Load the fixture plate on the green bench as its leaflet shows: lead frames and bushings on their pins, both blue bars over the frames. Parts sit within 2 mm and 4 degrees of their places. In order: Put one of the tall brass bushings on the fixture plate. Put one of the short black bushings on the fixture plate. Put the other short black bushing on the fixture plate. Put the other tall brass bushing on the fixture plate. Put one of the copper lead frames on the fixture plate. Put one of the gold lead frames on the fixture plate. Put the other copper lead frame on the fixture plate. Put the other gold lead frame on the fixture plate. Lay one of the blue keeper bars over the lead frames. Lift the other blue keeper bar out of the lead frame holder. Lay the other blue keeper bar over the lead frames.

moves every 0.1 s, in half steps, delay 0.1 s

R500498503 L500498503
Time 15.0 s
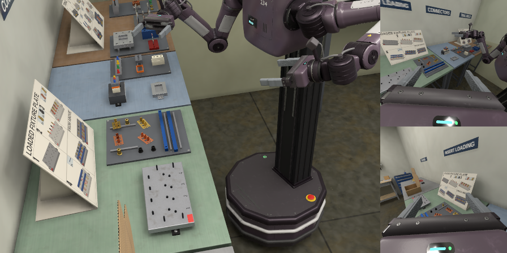C537 R442676626458507410410506543110e511728714 L545669534420529553555497584110e654635566

R500494503 L500494503
R502486504e500486500 L502484504e498486499
R502472504e504470498 L502470504e498468499
R502458504e501460498 L502458504e498458499
R502450504e492456501 L502448504e498460499
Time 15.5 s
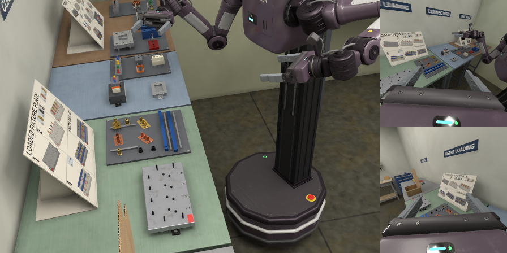C537 R442671626458507410410506543110e511724714 L545664534420529553555497584110e655632566

R500450503e489456501 L500448503e500462500
R500456503e496458499 L500456503e500462497
R500458503e498458499 L500458503e500460497
R502458504e500458500 L500458503e498458499
R502460504e502460501 L502460504e498458499
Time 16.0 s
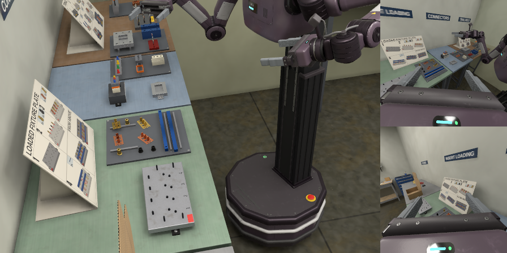C537 R442658626458507410410506543110e509712714 L545651534420529553555497584110e655621566

R502460504e500460500 L502458504e498460499
R500460503e498460499 L502458504e500460497
R500458503e500460500 L500458503e500460497
R500460503e501460498 L500460503e498458496
R502466504e508462499 L502466504e498458496
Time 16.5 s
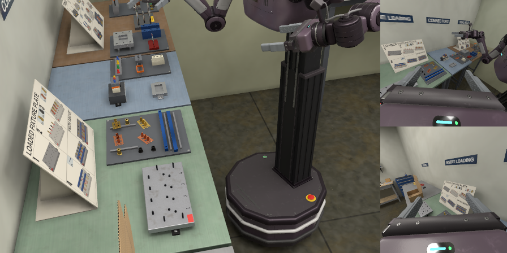C537 R442647626458507410410506543110e509701714 L545640534420529553555497584110e655610566

R502478504e513472498 L502478504e498466496
Re507488498
hold
hold
L500496503
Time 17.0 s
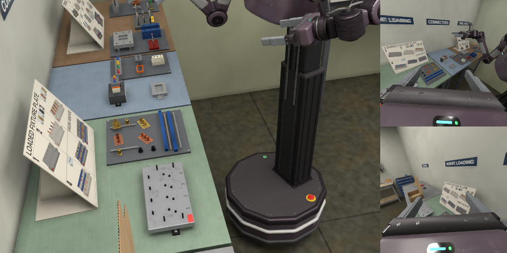C537 R442643626458507410410506543110e511695714 L545637534420529553555497584110e655603566

hold
B500501500
B502505499
B506512498
B510519498
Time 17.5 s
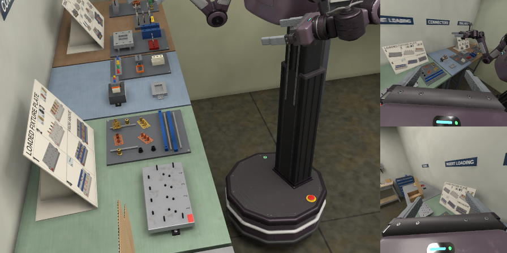C537 R442643626458507410410506543110e511695713 L545636534420529553555497584110e655603565

B514527497
B517534496
B520540495
B522544495
B525549494
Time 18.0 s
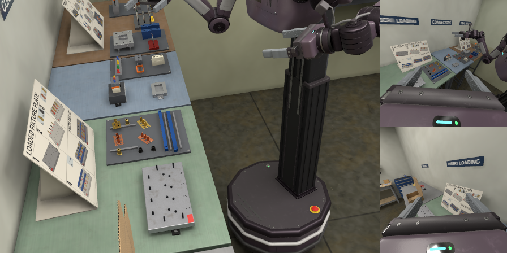C537 R443643607456507410410506544110e513695696 L544637513421529554556497583110e654603546

B526552493
B528555493
B529558493
B530559493
B530559493
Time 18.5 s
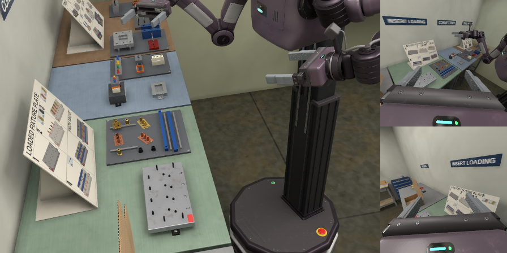C537 R443643576454507412412506546110e516695665 L542637480423529556558497581110e653603511

B529558493
B528556493
B527554493
B525550494
B523545494
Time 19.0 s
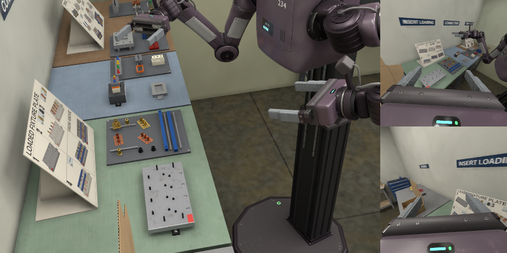C537 R443643545452507413413506549110e518695631 L539637446424529559560497580110e651603473

B520540495
B517535496
B514528496
B511521497
B507514498
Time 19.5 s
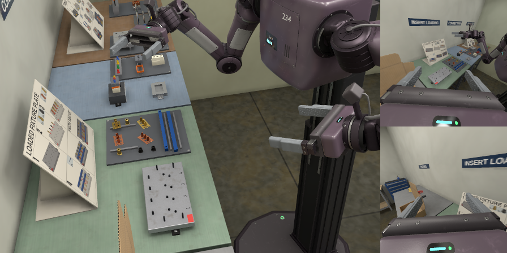C537 R442643525450507414414506550110e519695609 L537637425425529560562497579110e649603449

B503507499
hold
hold
hold
hold
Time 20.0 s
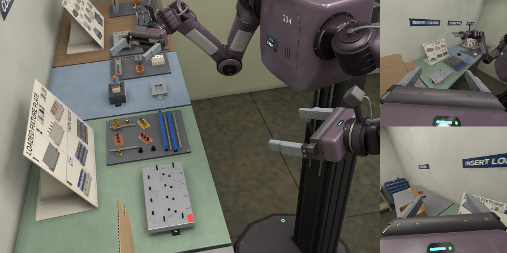C537 R442643524450507414414506551110e519695605 L537636423425529560562497578110e648603444

hold
E496502
L502498504 E476510
R503498507 E445524
E414537
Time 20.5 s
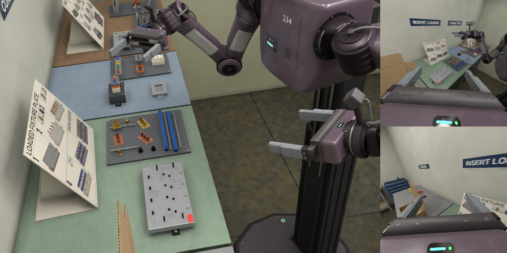C537 R442643523450507414414506551110e519695604 L537637422425529560562497578110e648603444

E398544
E403542
E428531
hold
hold
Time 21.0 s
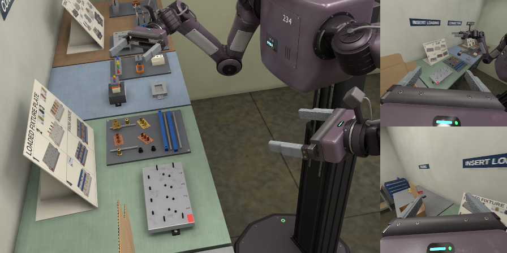C537 R442643523450507414414506551110e519695605 L537637422425529560562497578110e648603444

hold
hold
hold
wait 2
R494522506504496498460
R485548509512492497460
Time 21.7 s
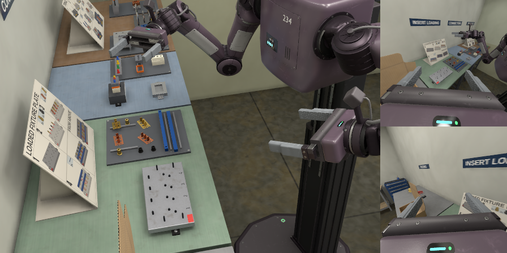C537 R442643523450508414414506550110e519695605 L537637422425529560562497578110e648603444

R479574513518488497460
R473592516522486495500e488488525
R473602520524486493460e484484525
R475602525526484494460e480480529
R476602527526484494460e475470543
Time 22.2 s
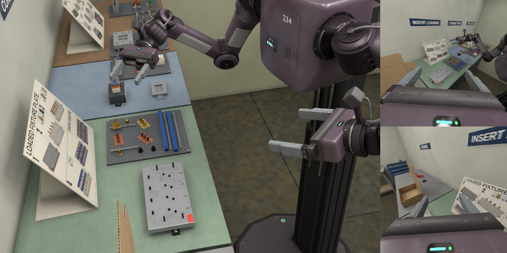C537 R435667526462527412408501540070e517692611 L536637423425529560562497578110e648603444

R478602527524484495465e473464551
R478600531524486495500e470468538
R478598533524486493500e466464532
R478600535524486493500e462458530
R478600539524486495500
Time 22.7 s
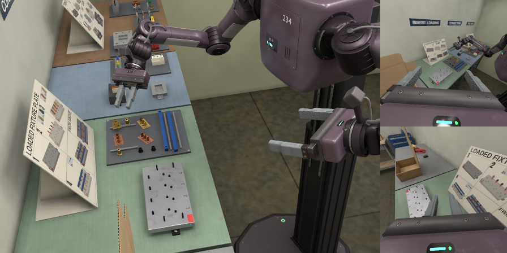C537 R428696534477549416403499526028e509683622 L537637423425529560562497578110e648603444

R480598539522486495500e461468508
R480598537522486495500e455458509
R480596541522486495500e450454503
R479592543522488495500e450458491
R478580537516492497500e455466483
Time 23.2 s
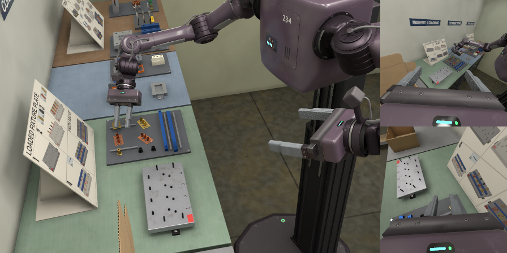C537 R422724544491567426401499512028e497672625 L536637423425529560562497578110e648603444

R474564527510494499500e459474478
R479544517e469484476
R485524509502500500500e481492481
R494510504
hold
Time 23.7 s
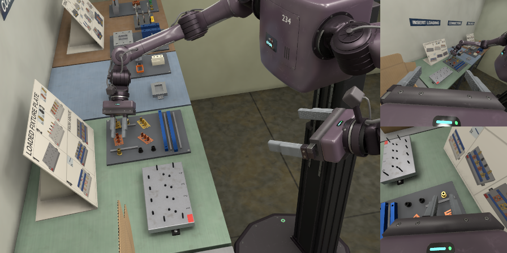C537 R416737550495572431400500508028e488666620 L536637423425529560562497578110e648603444

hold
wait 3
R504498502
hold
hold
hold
